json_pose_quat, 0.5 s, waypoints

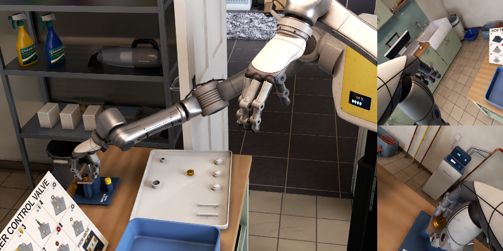R 627 -748 107, 0 0 -100, 59 -81 0, 34, tips 15 27 134, 26 75 135, 7 80 137, -11 44 71. L 653 5 626, 0 0 -100, -100 0 0, 104, tips 9 10 133, 25 -112 135, 7 -113 135, -11 -113 131. Base. Camera 1356 526 1096, -60 -63 -50, -70 71 -5
{"right": {"position": [0.627, -0.748, 0.107], "rotation": [0.002, 0.950, 0.311, 0.001], "gripper": 0.034, "thumb": [0.015, 0.027, 0.134], "index": [0.026, 0.075, 0.135], "middle": [0.007, 0.080, 0.137], "ring": [-0.011, 0.044, 0.071]}, "left": {"position": [0.653, 0.005, 0.626], "rotation": [0.000, -0.707, 0.707, 0.002], "gripper": 0.104, "thumb": [0.009, 0.010, 0.133], "index": [0.025, -0.112, 0.135], "middle": [0.007, -0.113, 0.135], "ring": [-0.011, -0.113, 0.131]}, "base": [0.000, 0.000, 0.000]}

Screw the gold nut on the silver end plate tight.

{"right": {"position": [0.629, -0.759, 0.106], "rotation": [-0.001, 0.951, 0.310, 0.000], "gripper": 0.030, "thumb": [0.015, 0.028, 0.134], "index": [0.025, 0.072, 0.135], "middle": [0.006, 0.073, 0.135]}, "left": {"position": [0.652, 0.006, 0.626]}, "base": [0.000, 0.000, -0.001]}
